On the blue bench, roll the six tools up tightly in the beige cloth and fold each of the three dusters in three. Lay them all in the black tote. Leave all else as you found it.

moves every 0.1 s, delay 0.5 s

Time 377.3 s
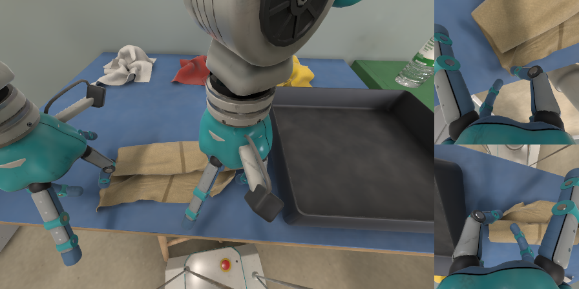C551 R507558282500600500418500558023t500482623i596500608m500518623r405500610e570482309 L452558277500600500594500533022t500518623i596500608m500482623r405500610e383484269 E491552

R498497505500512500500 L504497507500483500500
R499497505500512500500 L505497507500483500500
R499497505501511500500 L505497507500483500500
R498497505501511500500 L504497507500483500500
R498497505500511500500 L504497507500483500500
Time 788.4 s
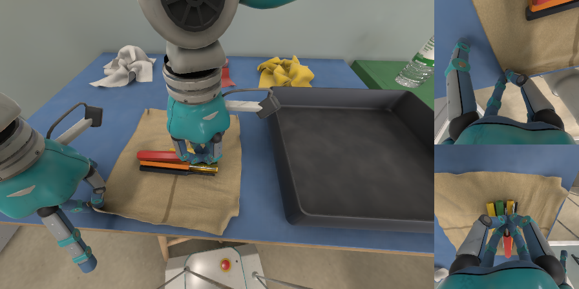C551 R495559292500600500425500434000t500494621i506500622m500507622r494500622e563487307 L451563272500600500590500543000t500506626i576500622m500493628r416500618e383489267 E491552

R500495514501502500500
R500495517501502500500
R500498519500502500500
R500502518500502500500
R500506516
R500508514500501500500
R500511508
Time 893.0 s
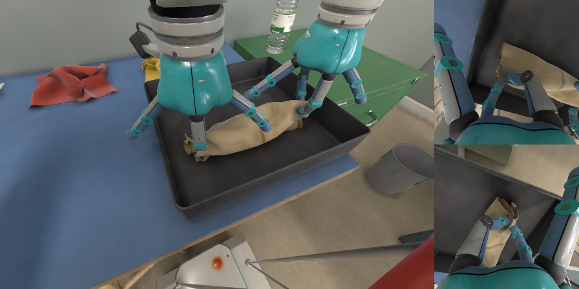C551 R539549311500600500494500400001t500497620i598500606m500511623r402500607e608476318 L493547292500600501492499600000t500504620i598500607m500490622r403500607e426489267 E474552

R503502494 L502503494
R503502495 L502503494
R503503495 L502503494
R503503495 L502504495
R503503495 L502504495
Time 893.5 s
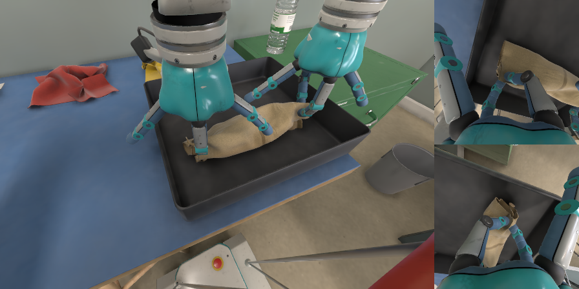C551 R540550310500600500493500400001t500497620i598500606m500511623r402500607e609477317 L494548290500600501492499600000t500504620i598500607m500490622r403500607e426489267 E474552

R503503496500501500500 L502504495
R503503496 L502504495
R502503497 L501503496
R502502498 L500502497
R502501498 L500501498
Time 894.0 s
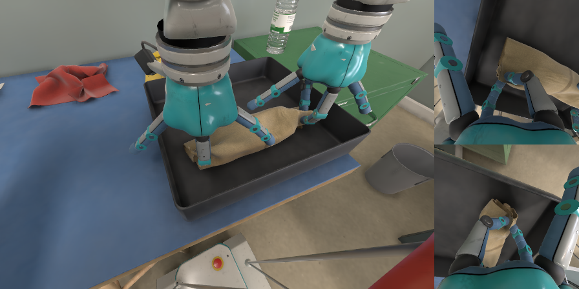C551 R541552307500600500494500400001t500497620i598500606m500511623r402500607e610478316 L495551287500600501492499600000t500504620i598500607m500490622r403500607e427491266 E474552

hold
L501500499
hold
L500499499
hold
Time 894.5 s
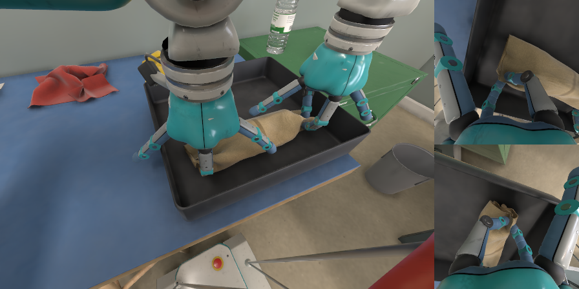C551 R543554306500600500493500400001t500497620i598500606m500511623r402500607e611479316 L495553286500600501492499600000t500504620i598500607m500490622r403500607e427492266 E474552

Lt500502499m500498499
Lt500519503m500490500
Lt500519503m500489501
Lm500488502
hold
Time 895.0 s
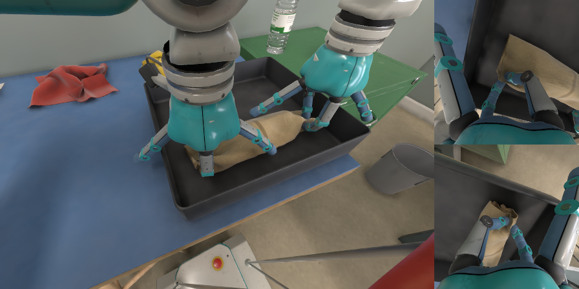C551 R543554306500600500493500400001t500497620i598500606m500511623r402500607e611479316 L496553286500600501492499600000t500504620i598500607m500490622r403500607e427493266 E474552

hold
hold
hold
hold
hold
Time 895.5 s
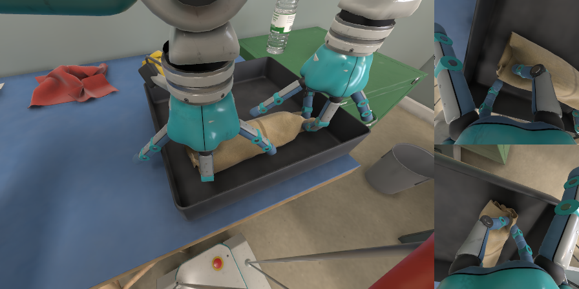C551 R543554306500600500493500400001t500497620i598500606m500511623r402500607e611479316 L496553286500600501492499600031t500523623i598500607m500478623r403500607e427493266 E474552

Rt500485502m500511500
Rt500481503
Rt500482503m500512501
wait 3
Rt500499500
Rr499500499
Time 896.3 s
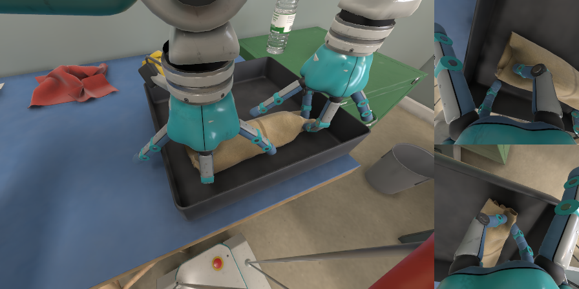C551 R543554306500600500493500400022t500483622i598500606m500518622r402500607e611479316 L495553286499600501492499600032t500523623i598500607m500477623r403500607e427493266 E474552

hold
hold
R500496499 L500495500
R500492499 L500492499
R501488500 L499488499
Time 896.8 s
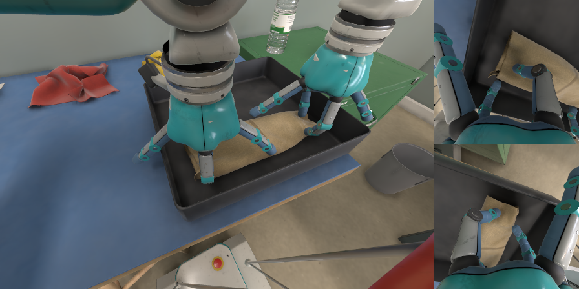C551 R543554306500600500493500400033t500477623i598500606m500523623r402500606e611479316 L496553286499600501492499600032t500523623i598500607m500477623r403500607e427493266 E474552

R501485500 L499485499
R501484500 L499484499
R501484500 L499485500
R500484501 L499485501
R500484502 L498485500
R500484502 L497484501
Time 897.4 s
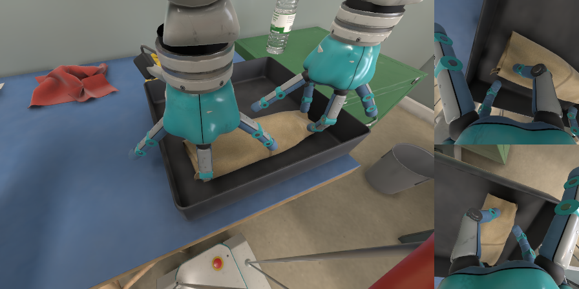C551 R543549306500600500493500400033t500477623i598500606m500523623r401500606e611476316 L495549286500600501492499600032t500523623i598500607m500477623r403500607e426490266 E474552

R499484502 L497484501
R499485502 L498485501
R499485502 L498485501
R499486502 L498486501
R500487501500499500500 L498487501
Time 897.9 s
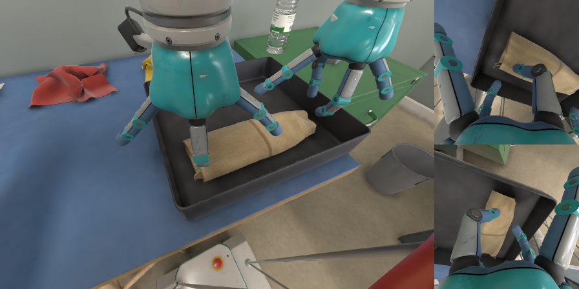C551 R543541307500600500493500400033t500477623i598500606m500523623r401500606e612471316 L494541286500600501492499600032t500523623i598500607m500477623r403500607e425486268 E474552

R500489501 L499490501
R500492500 L499493500
L499496500
R500498500
hold
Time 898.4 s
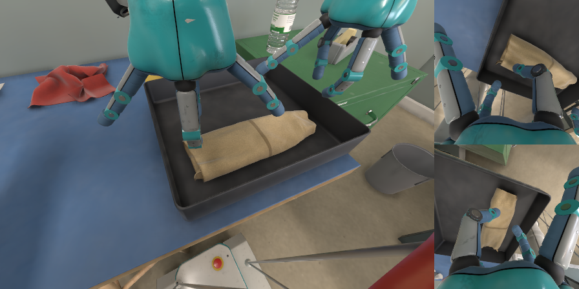C551 R542534308500600500493500400033t500477623i598500606m500523623r401500606e612466316 L493533287500600501492499600032t500523623i598500607m500477623r403500607e423482268 E474552

hold
R500499499t500489500m500510500r501500501
Rt500472501m500518502r509500508
Rt500471502m500521503r519500514
Rm500522501
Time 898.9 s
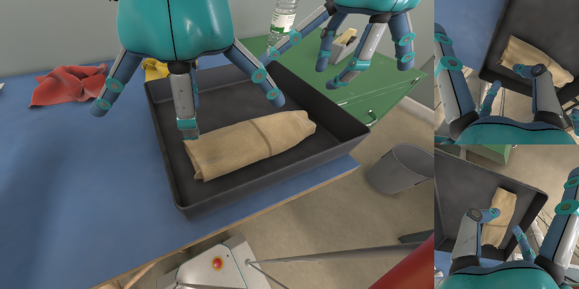C551 R542532309500600500493500400033t500477623i598500606m500523623r401500606e612465316 L492532287500600501492499600032t500523623i598500607m500477623r403500607e423481269 E474552

Rt500488500m500522499r513500508
Rt500490500m500522497r511500505
Rt500491500m500522496
Rt500492500m500522494r506500502
Rt500491499m500521492
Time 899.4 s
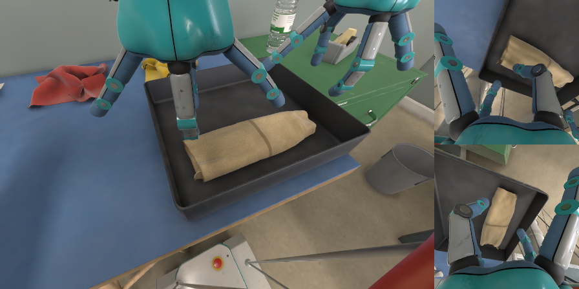C551 R542532308500600500493500400082t500448625i598500606m500543626r416500618e612465316 L492532287500600501492499600032t500523623i598500607m500477623r403500607e423481269 E474552

Rt500491498m500520490
Rt500493498m500516491
Rm500512493
Rm500508495 L499498499t500504500i498500502m500496500r501500502
R498499499499501499500m500507495 L492495497
